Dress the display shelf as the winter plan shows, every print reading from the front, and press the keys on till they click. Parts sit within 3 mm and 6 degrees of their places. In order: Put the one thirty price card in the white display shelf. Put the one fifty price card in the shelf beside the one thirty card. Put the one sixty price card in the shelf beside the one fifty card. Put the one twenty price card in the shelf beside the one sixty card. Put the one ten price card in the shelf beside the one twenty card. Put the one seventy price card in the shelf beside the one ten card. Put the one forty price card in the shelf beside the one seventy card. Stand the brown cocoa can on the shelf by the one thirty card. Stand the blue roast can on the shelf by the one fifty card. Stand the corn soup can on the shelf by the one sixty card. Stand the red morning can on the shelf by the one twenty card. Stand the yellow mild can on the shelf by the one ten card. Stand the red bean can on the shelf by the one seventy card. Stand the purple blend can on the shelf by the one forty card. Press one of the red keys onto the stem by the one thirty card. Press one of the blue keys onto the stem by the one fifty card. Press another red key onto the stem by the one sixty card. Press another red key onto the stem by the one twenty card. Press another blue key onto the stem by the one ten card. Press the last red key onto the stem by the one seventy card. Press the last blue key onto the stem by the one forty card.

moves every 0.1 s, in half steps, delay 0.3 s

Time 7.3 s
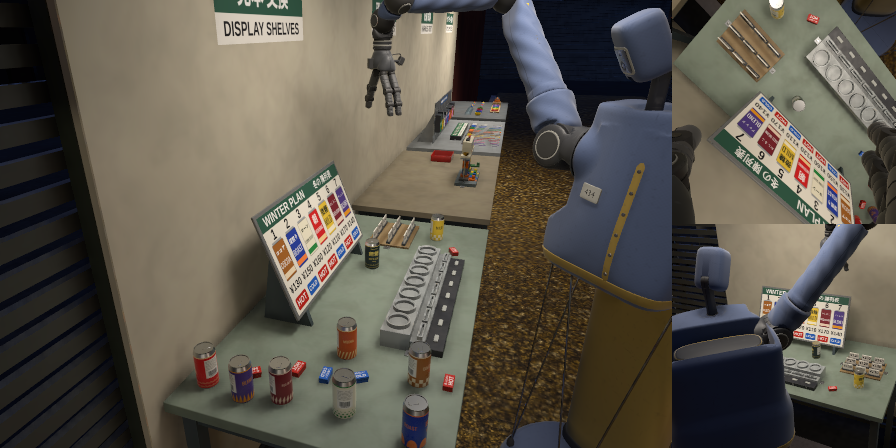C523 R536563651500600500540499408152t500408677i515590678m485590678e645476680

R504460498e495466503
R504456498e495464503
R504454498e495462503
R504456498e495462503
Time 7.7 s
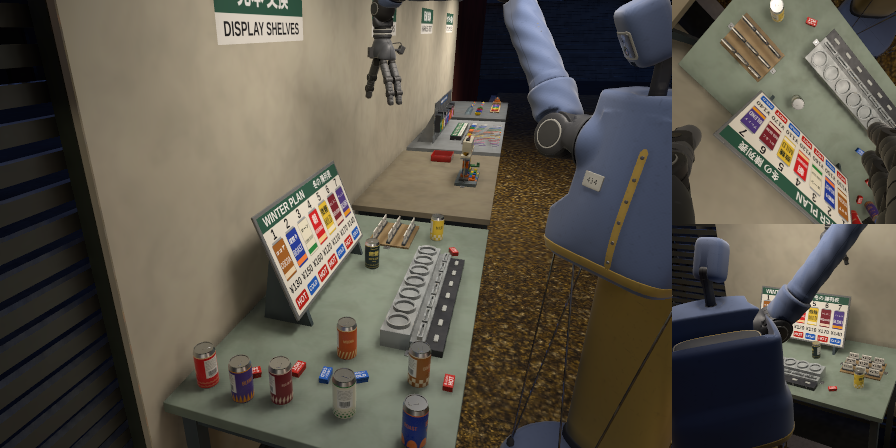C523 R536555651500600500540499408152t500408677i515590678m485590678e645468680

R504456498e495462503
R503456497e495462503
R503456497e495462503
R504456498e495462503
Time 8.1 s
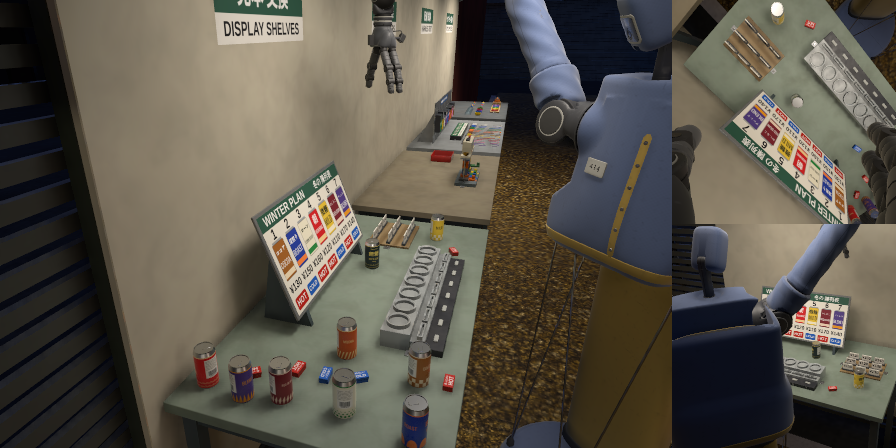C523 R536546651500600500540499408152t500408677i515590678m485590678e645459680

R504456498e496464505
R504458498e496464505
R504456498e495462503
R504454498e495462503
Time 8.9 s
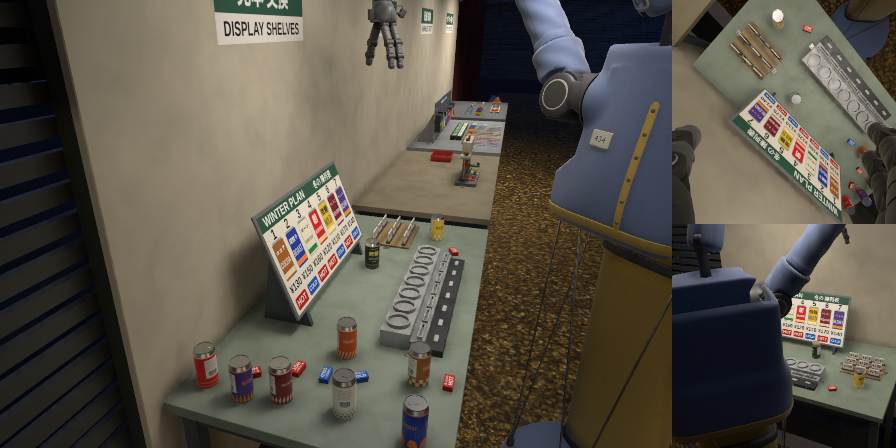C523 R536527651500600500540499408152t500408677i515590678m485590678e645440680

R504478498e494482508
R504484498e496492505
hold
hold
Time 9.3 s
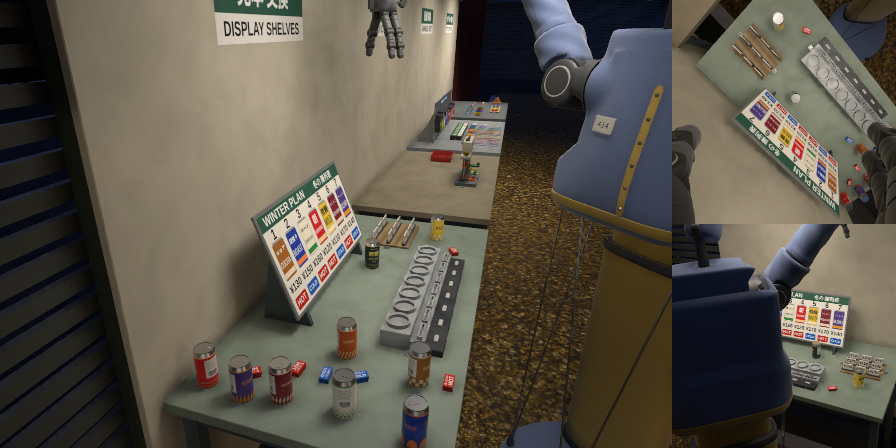C523 R536521651500600500540499408152t500408677i515590678m485590678e644434682

hold
B496505499
B487516496
B477527493
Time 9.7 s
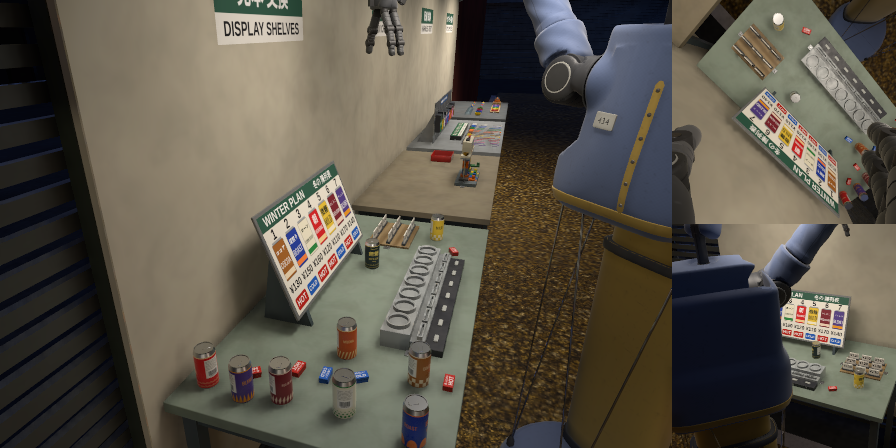C523 R536520651500600500540499408152t500408677i515590678m485590678e644433682

B471535491
B468539490
B469538490
B473532491
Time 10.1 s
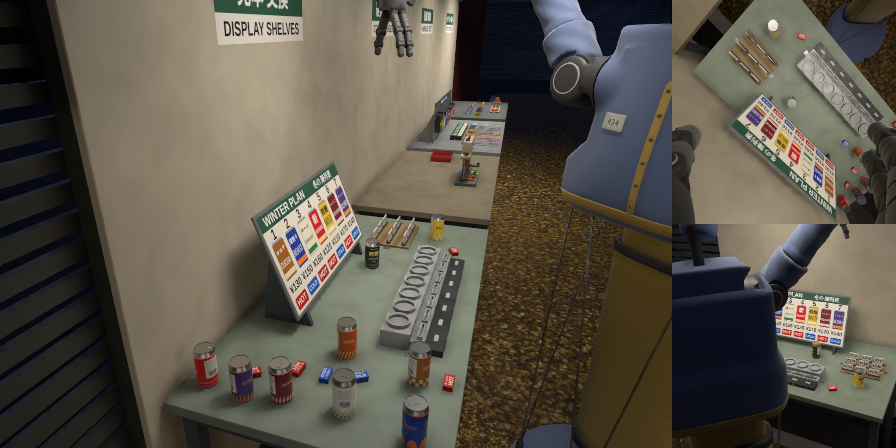C523 R550520648501600499538499408152t500408677i515590678m485590678e661433677

B481522494
B492510497
hold
hold
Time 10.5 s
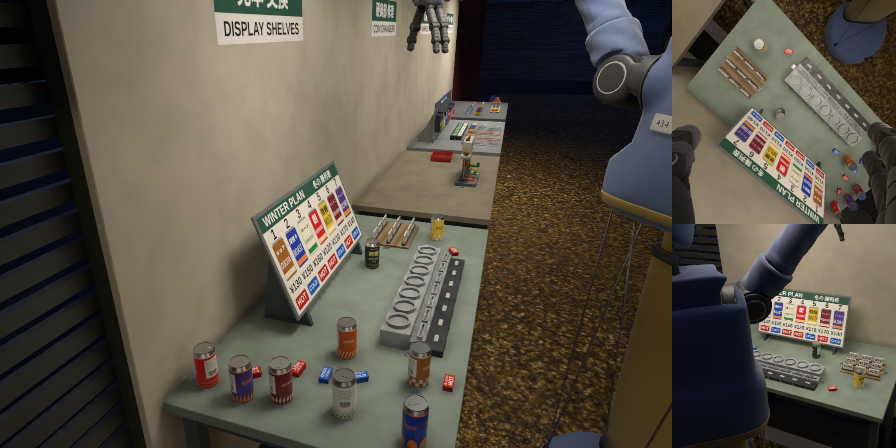C523 R571519643500600500536500407152t500408677i515590678m485590678e678433670

hold
hold
hold
hold
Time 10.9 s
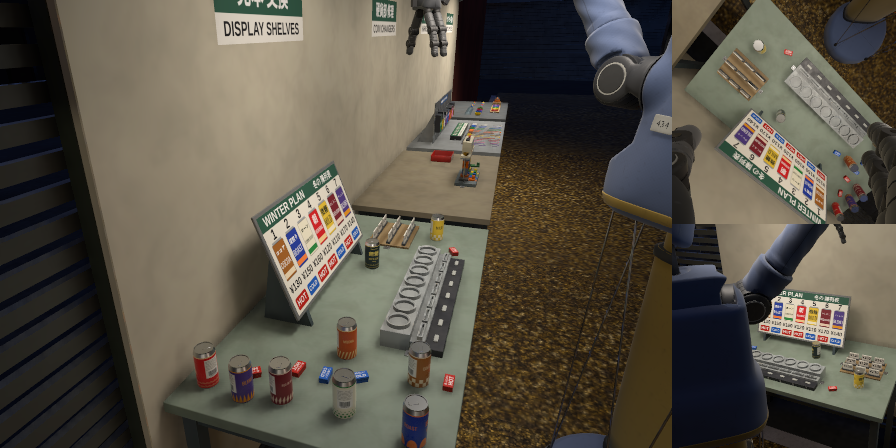C523 R568521645501600499535499407152t500408677i515590678m485590678e679433669

hold
hold
hold
R502514510500498500500t500503500i500497500m500497500e504498498
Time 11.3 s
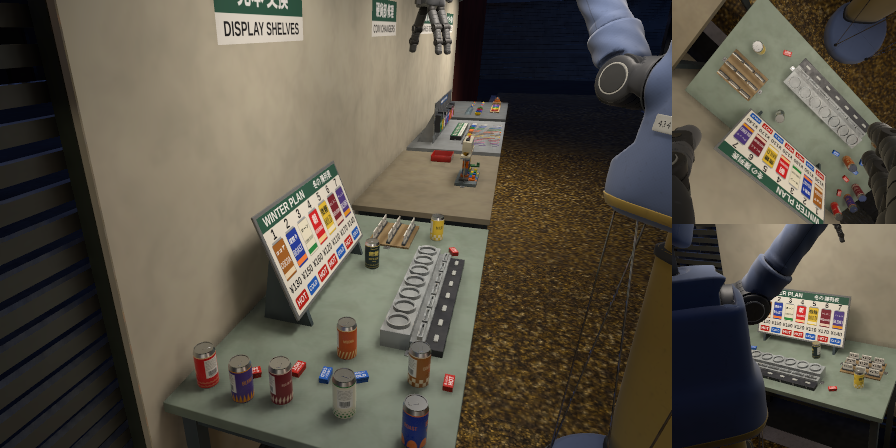C523 R570519644500600500536500407152t500408677i515590678m485590678e680433669

R506532521500494500500t500512500i500489500m500489500e508496497
R505558541502490501500i500488500m500488500e500518521
R501586561502486501500t500510499i500489499m500489499e488542548
R496604573499480502500t500508499i500490499m500490499e483554557
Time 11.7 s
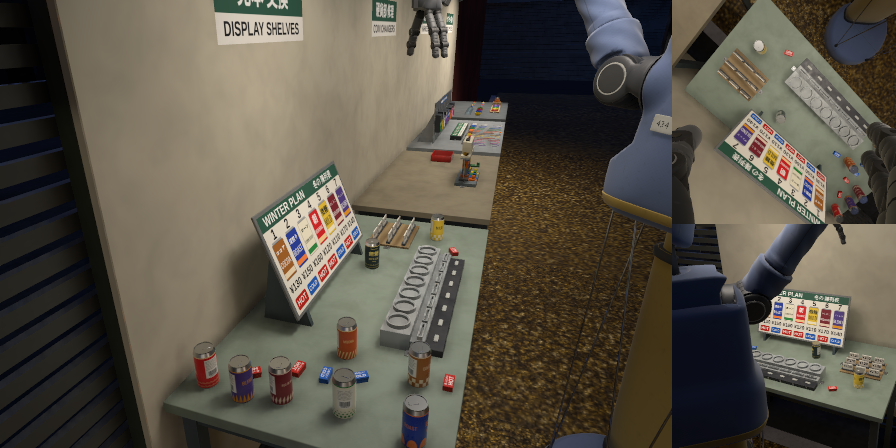C523 R569524647501600499538499407151t500413677i515586679m485586679e680432668

R493608576499476502500t500507500i500489500m500489500
R496608573502474501500t500506500i500488500m500488500
R498606570502472501500t500506500i500488500m500488500
R498606567502470501500t500507500i500488500m500488500
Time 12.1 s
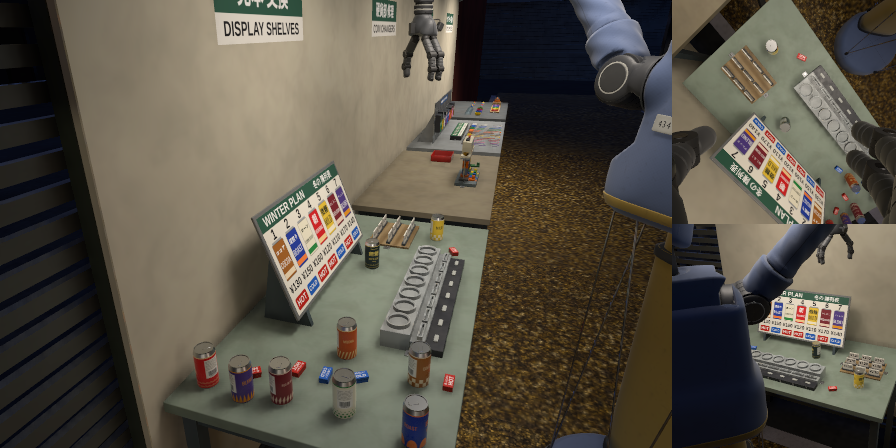C523 R568546662501600499551499414123t500425677i515571678m485571678e678442679

R500608568503468503500t500508500i500488500m500488500
R498610567503468503500t500508500i500488500m500488500
R497614563502470501500t500509500i500488500m500488500
R497618556502470501500t500509500i500488500m500488500e463552529
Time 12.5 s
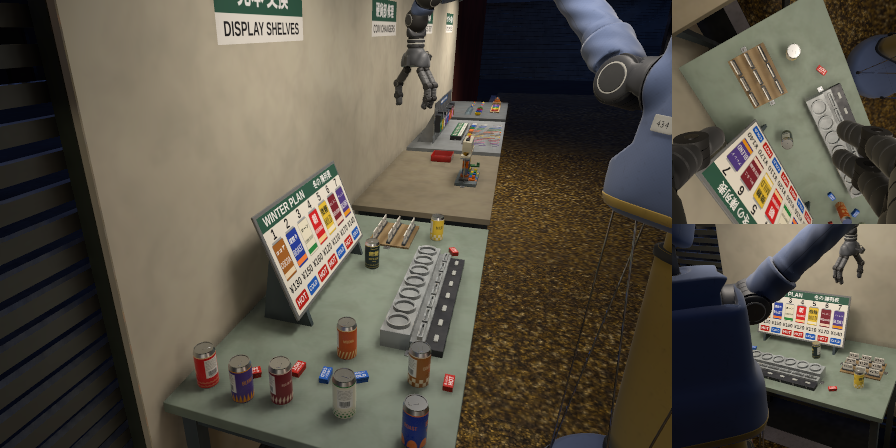C523 R567571678501600499569499428101t500433677i515556678m485556678e674453688

R498620551503470503500t500510500i500488500m500488500
R499620544503472503500t500510500i500488500m500488500
R500622537502474501500t500511500i500488500m500488500
R501620527500476503500t500512500i500488500m500488500
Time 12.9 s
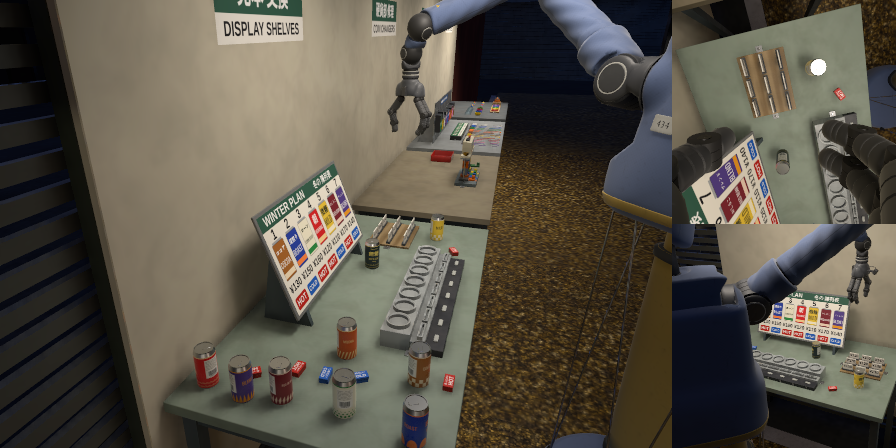C523 R565598692501600499584499446075t500444677i515542678m485542678e667464694

R500614518500480503500t500512500i500488500m500488500
R501594511503486503500t500512500i500488500m500488500
R503572505503490503500t500512500i500495500m500495500
R503546500502494501500t500512500i500495500m500495500
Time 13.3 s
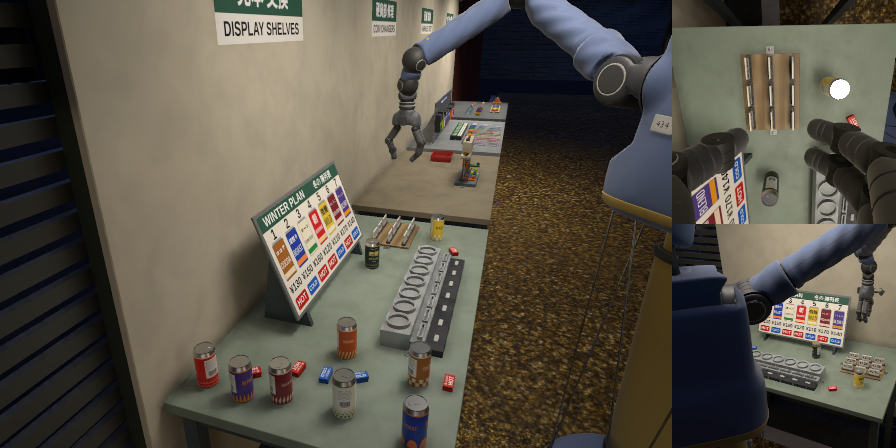C523 R565626698501600499592499462047t500458677i515528678m485528678e658478700

R503526497502496501500t500512500i500497500m500497500
R504510498t500502500i500499500m500499500
Rt500506498i500493498m500493498
Rt500504500i500499500m500499500
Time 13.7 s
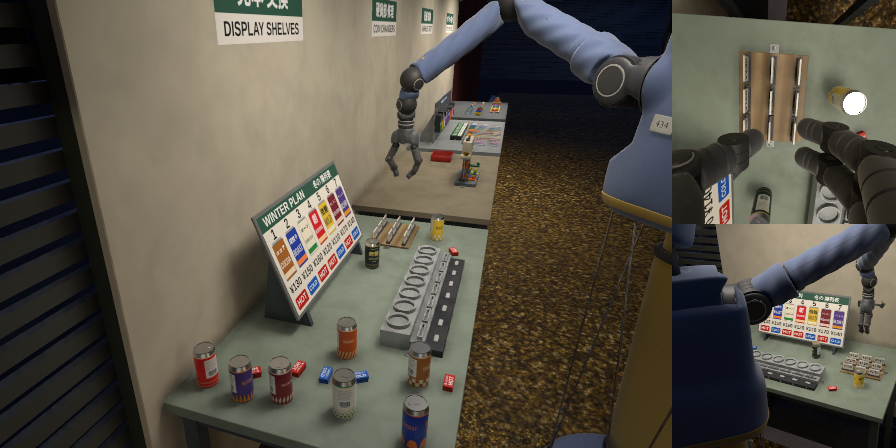C523 R565638699501600500594500467025t500473677i515521678m485521678e655485702

Rt500507498i500496499m500496499
Rt500515494i500490496m500490496
Rt500501500i500499500m500499500
R504494498t500505499i500496499m500496499
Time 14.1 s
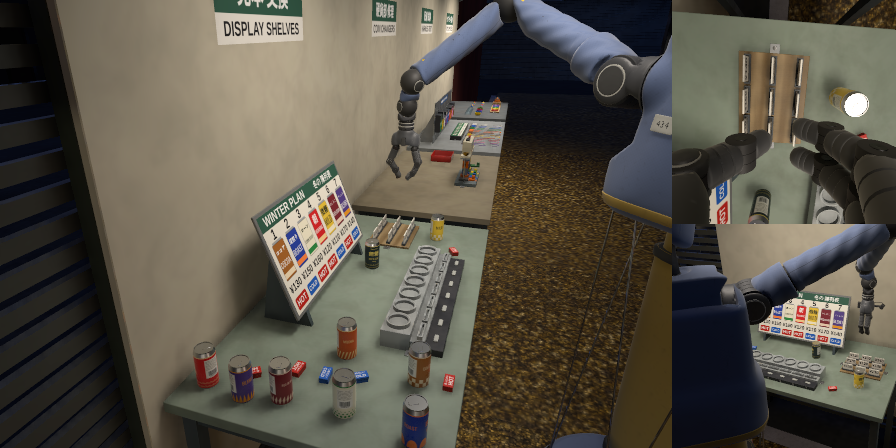C523 R565639700500600500594500467016t500478676i515517677m485517677e654485702

R505492497t500494504i500507503m500507503
R505494497
hold
hold
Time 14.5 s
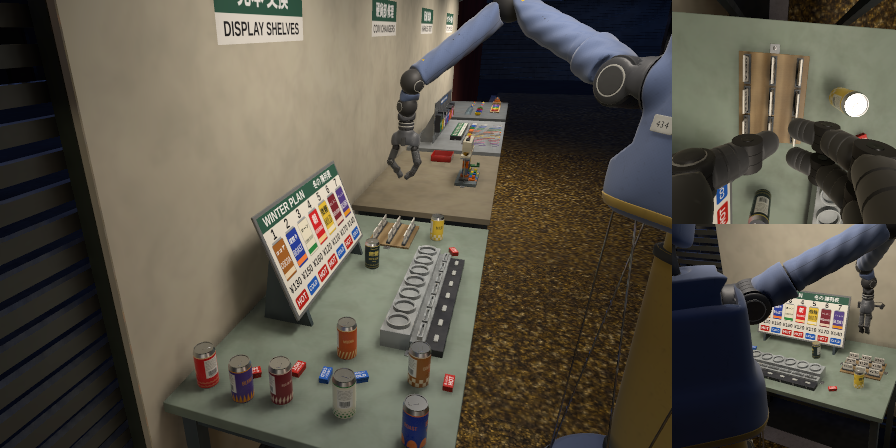C523 R565638699500600500594500467007t500484674i515513676m485513676e655485702

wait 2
R506500502
R508504506499502502500
R509510511e502524513
R511516515e504532517
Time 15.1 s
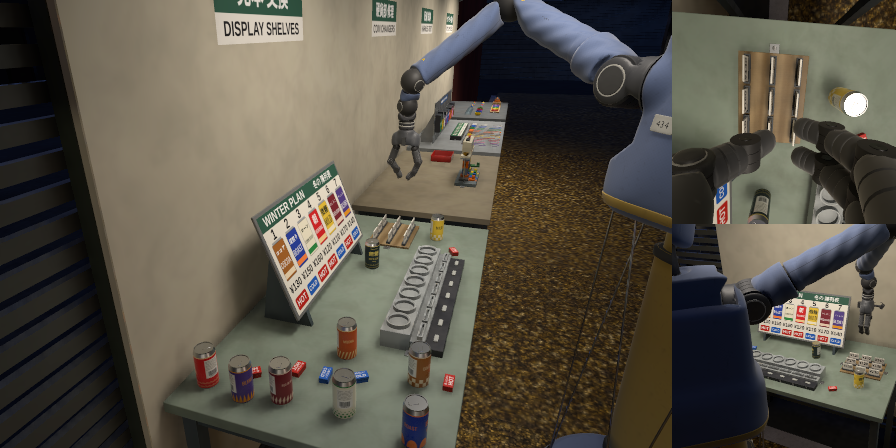C523 R565638699500600500594500467015t500480677i515518678m485518678e655485702

R513524516e504536517
R516530519499502502500e506540518
R517534520500504503500e507542519
R517536520e509546521
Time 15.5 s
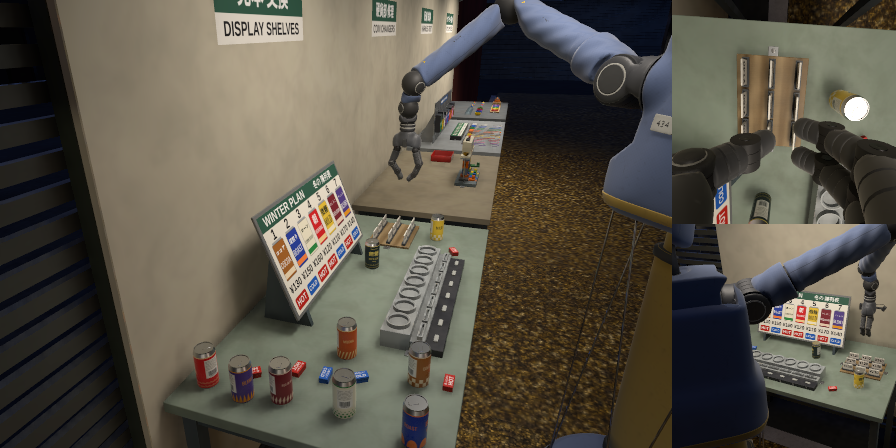C523 R567642703500600500594500466015t500480677i515518678m485518678e657489705

R518542518500502500500e502554520
R518546518e500554518
R518550516e503556518
R517552514e503558518
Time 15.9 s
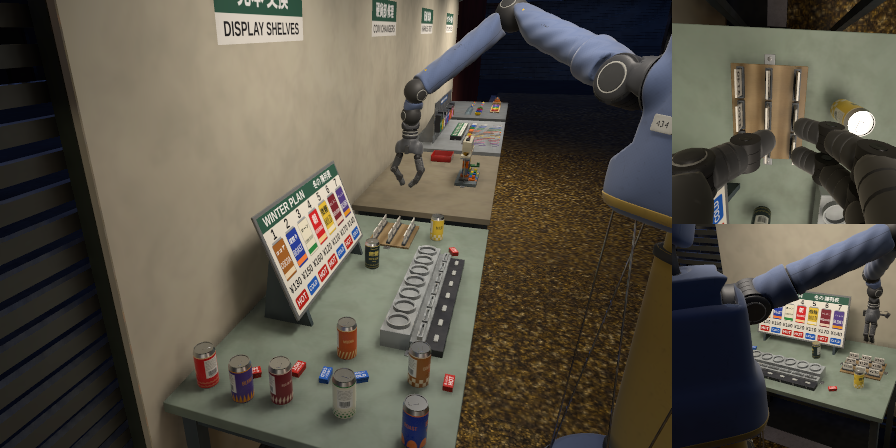C523 R570651707499600499594501465016t500480677i515518678m485518678e660497709

R518552510e500556516
R515550507e497554513
R513550503e494556510
R512546502e495550509
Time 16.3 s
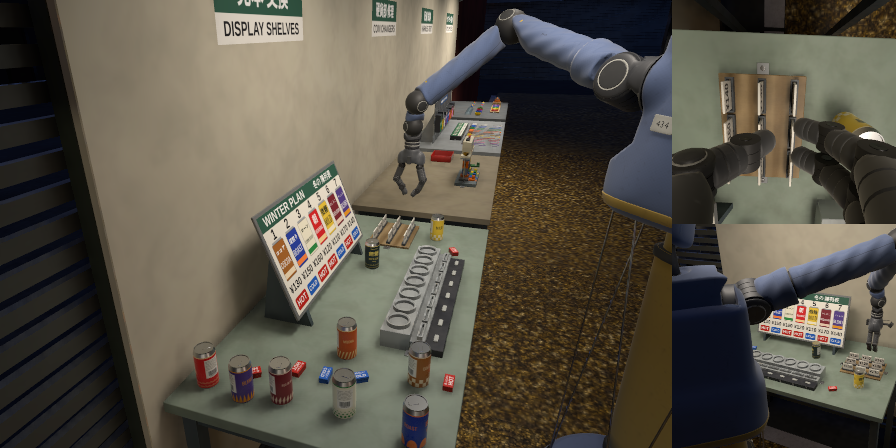C523 R574663711499600499593500464016t500480677i515518678m485518678e661508713

R510544501501498498500e494550508
R508538499501496498500e486546504
R507534495e487540502
R505528497502498501500e490534502
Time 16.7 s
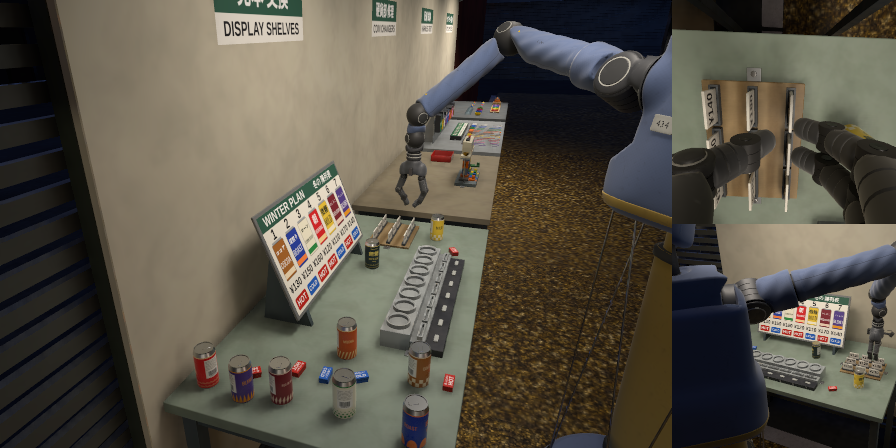C523 R576675712499600499593500464016t500480677i515518678m485518678e661517715

R505522497502498501500e489530501
R504516495e487526500
R503510497e490522499
R501502498500498500500
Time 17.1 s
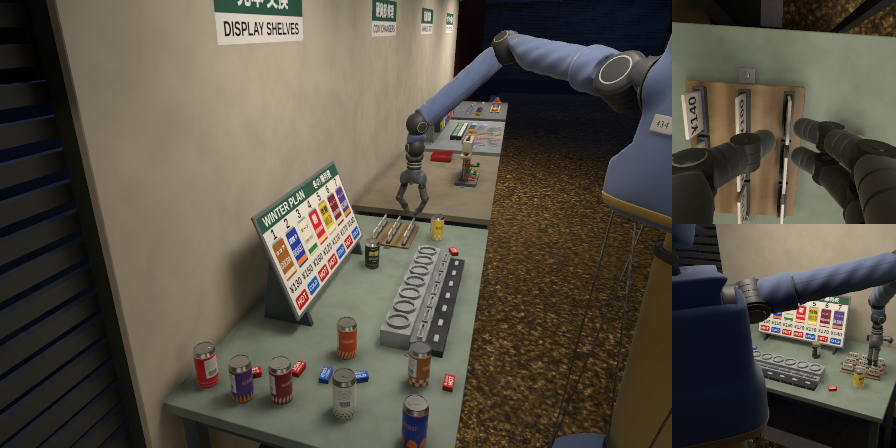C523 R577682712500600499594500466016t500480677i515518678m485518678e660523715

hold
hold
R507500501
R509502505
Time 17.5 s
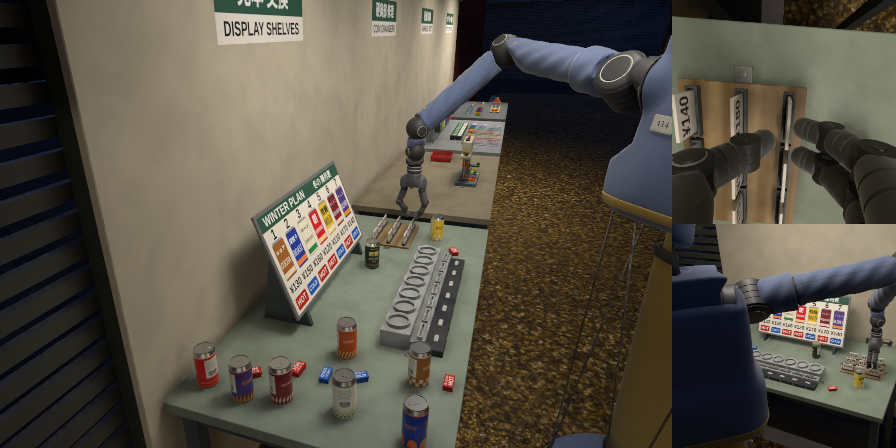C523 R577685712500600499595500467016t500480677i515518678m485518678e659525715

R509506505
R507512504500502500500t500501500i500499500m500499500
R506518502
R503520500t500503500i500497500m500497500
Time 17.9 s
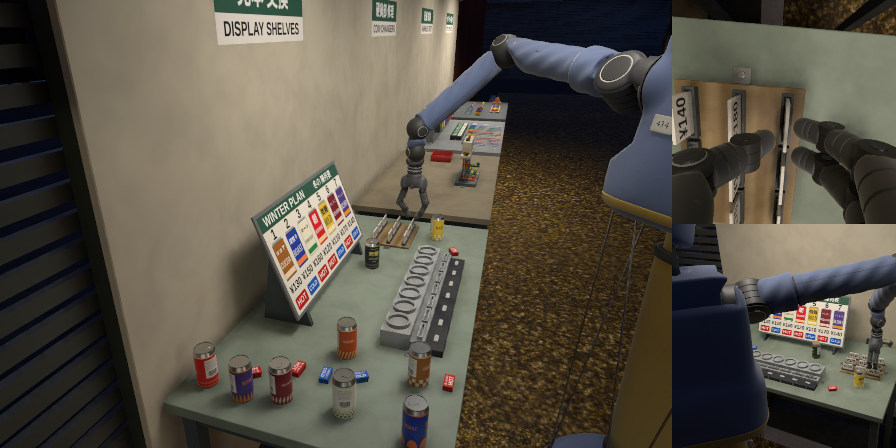C523 R578686713500600500595500467016t500480677i515518678m485518678e659525715

R503516497t500506498i500495498m500495498
R503510497t500503500i500497500m500497500
R504504498t500504500i500495500m500495500
R504500498t500503501i500497501m500497501
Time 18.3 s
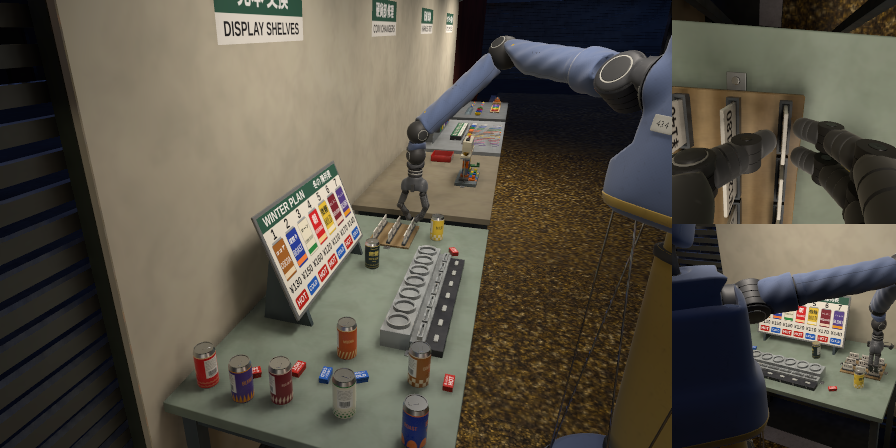C523 R578691713500600499594500467012t500482677i515517678m485517678e658527715

Rt500504500i500495500m500495500
Rt500504500i500495500m500495500
Rt500502499i500498499m500498499
Rt500511495i500492496m500492496
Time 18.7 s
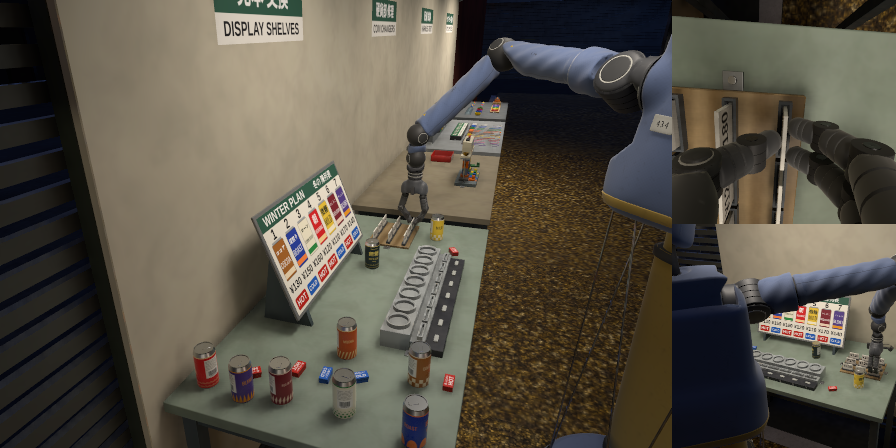C523 R578692713500600499594500467003t500487677i515512678m485512678e657528715

R501494498t500521489i500485492m500485492
R501478498t500526485i500480490m500481490
R503452497t500524487i500481491m500481491
R503418484t500524487
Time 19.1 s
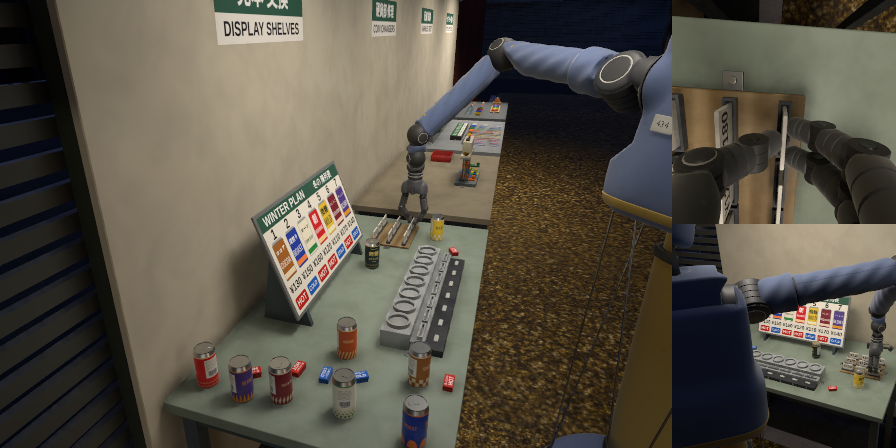C523 R578692713500600499594500467000t500488676i515510678m485510678e657528715

R500392466i500481491
R497390439501500498500e524470502
R493404413e516490503
R489426393e497506500
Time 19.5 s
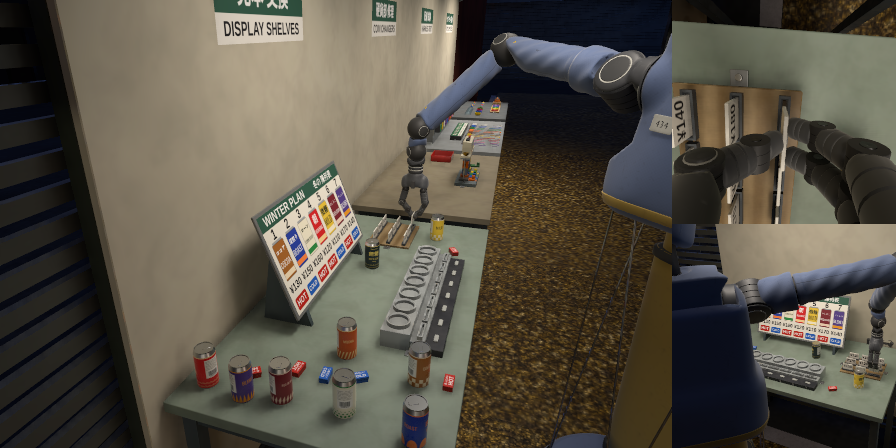C523 R578679711500600500594500467000t500490676i515510677m485510677e663519715

R487444379e483520499
R487462371e470536498
R487474368
R486484362
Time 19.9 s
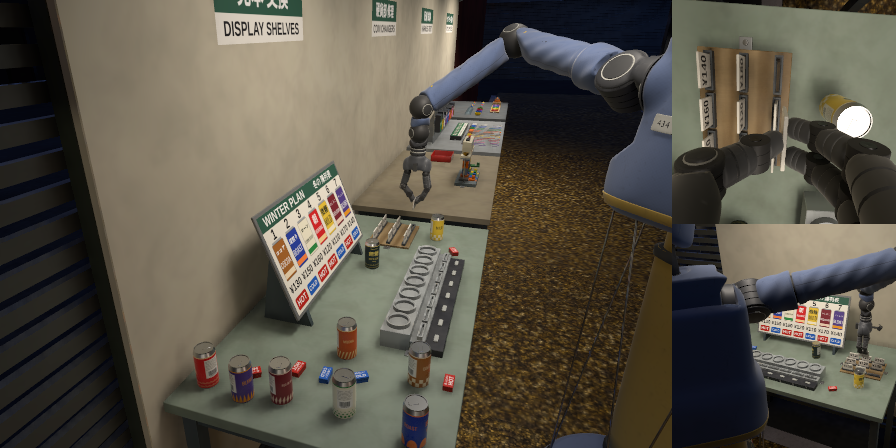C523 R576660691500600501594500467000t500490676i515510677m485510677e665517716

R488492363
R486498365
R488504366500500497500
R489508367
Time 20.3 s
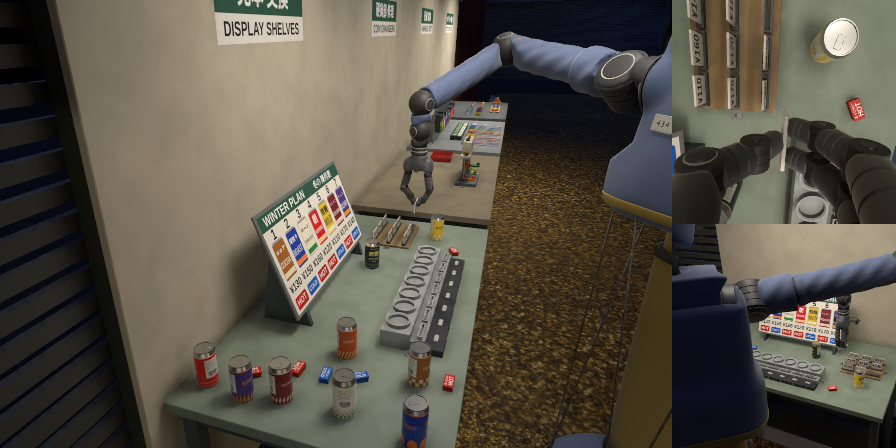C523 R573655662500600500594500467000t500490676i515510677m485510677e655529714

R488510372498500499500
R492506404
R497504439
R499504455
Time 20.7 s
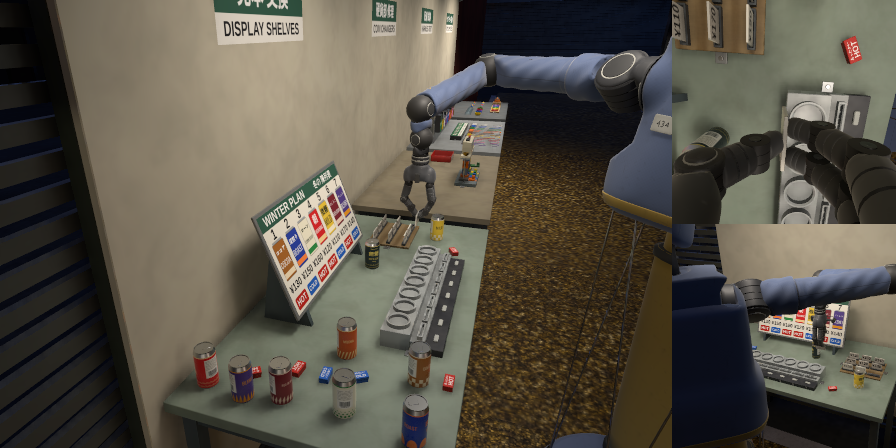C523 R569657632501600500594499466000t500490676i515510677m485510677e637549707

R499504457e470514483
R498502456e467504480
R496500449e463502476
R495504441e457504471
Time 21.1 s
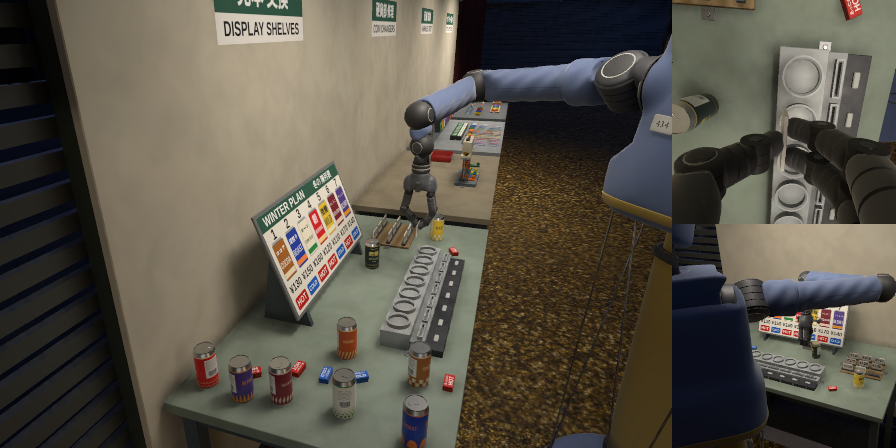C523 R568659618502600500594498466000t500490676i515510677m485510677e629556702

R495510432498500499500e452508467
R494508427e449510462
R493508418e439514448
R493514394e424518432
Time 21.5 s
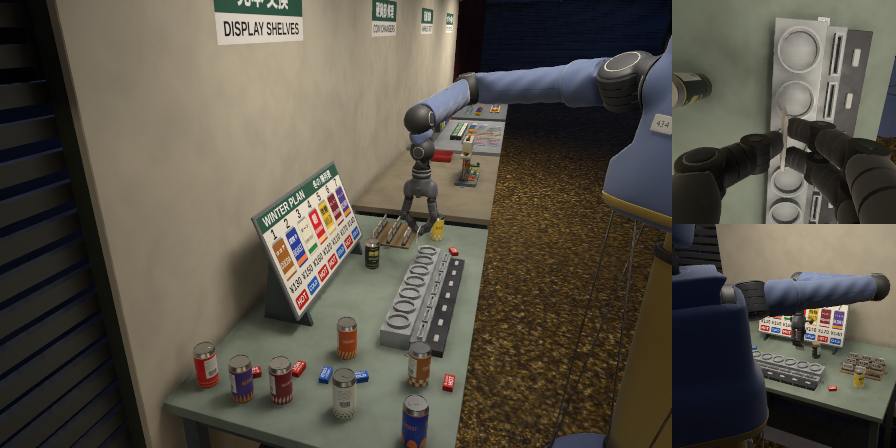C523 R567661607502600500594498466000t500490676i515510677m485510677e618558695

R490518373500500500500e411524414
R488518366e410520405
R490518370e418520402
R490518376500500500500e425514402
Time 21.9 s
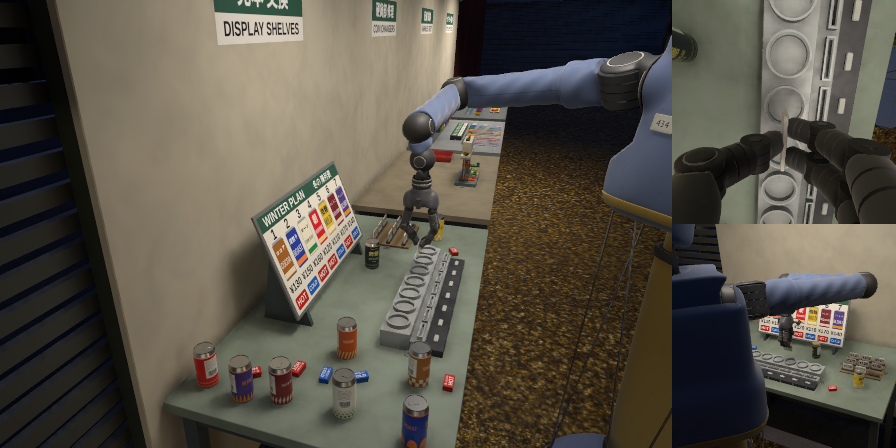C523 R564664586503600499594497466000t500490676i515510677m485510677e601562679

R492518380e428496399
R490518379e428468394
R490518376498500499500e428448384
R489520377e433434378
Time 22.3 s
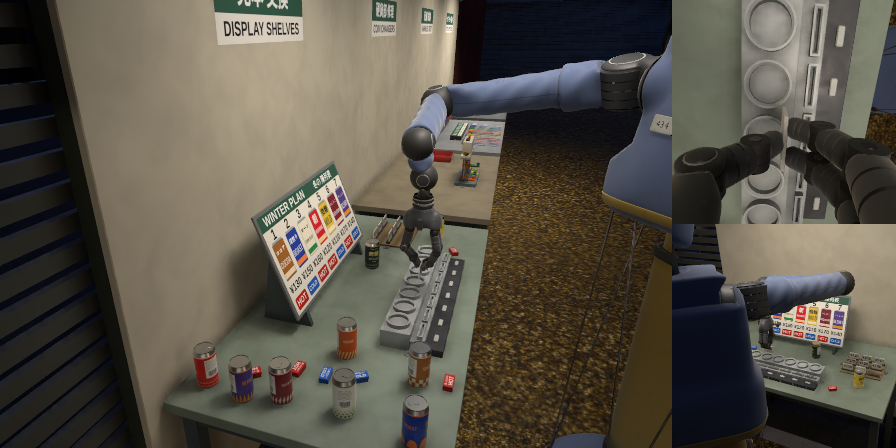C523 R561669557504600500594497466000t500490676i515510677m485510677e582564656

R490522389e446448381
R493520410e466480408
R496518434e481508436
R498516462
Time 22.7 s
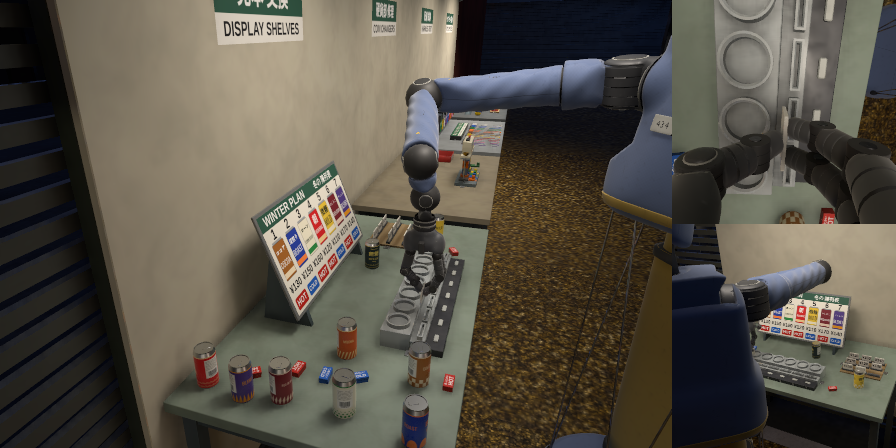C523 R558675530504600500594496466000t500490676i515510677m485510677e567551627

R501514483
hold
R503498497499500502500
hold
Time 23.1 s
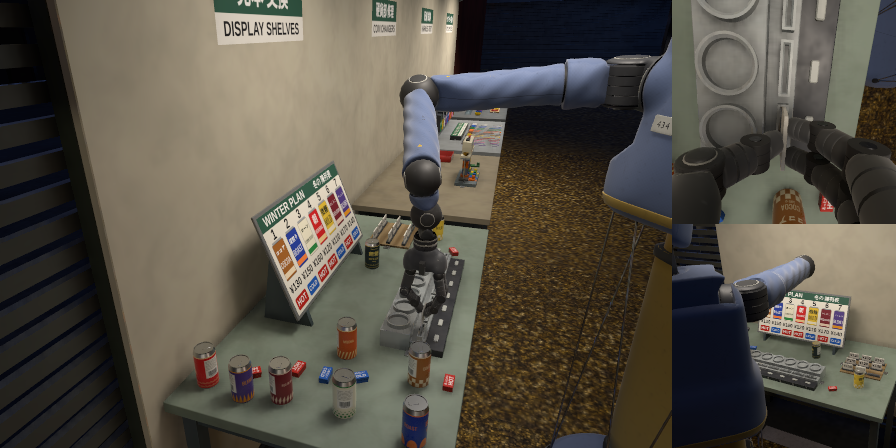C523 R557680518505600500594496466000t500490676i515510677m485510677e564553617

R504498498
hold
hold
hold
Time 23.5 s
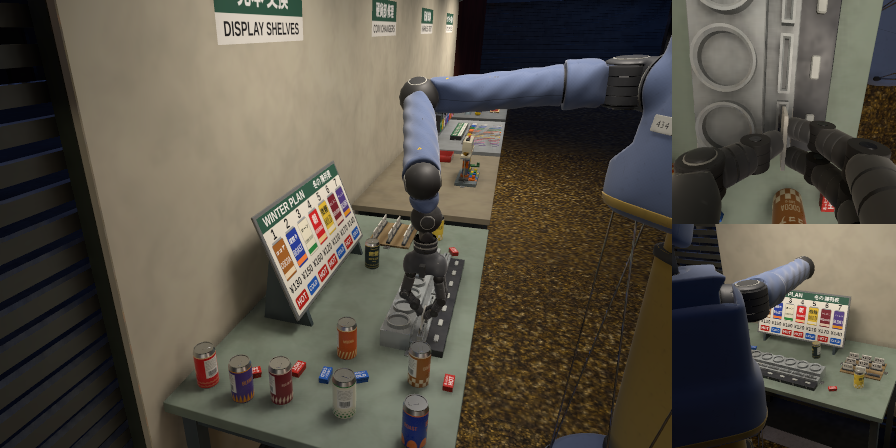C523 R557680517504600499594496466000t500490676i515510677m485510677e564553617

R503498500
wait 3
R501498498
R497502497497500497500
R497506497
R500506497498500499500
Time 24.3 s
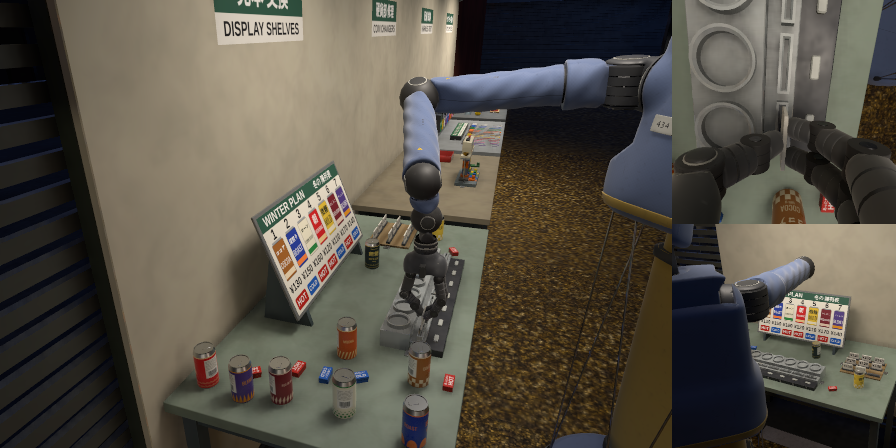C523 R557681518504600499594496466000t500490676i515510677m485510677e564553617

R503508497
R503508497
R503508500
R503508500
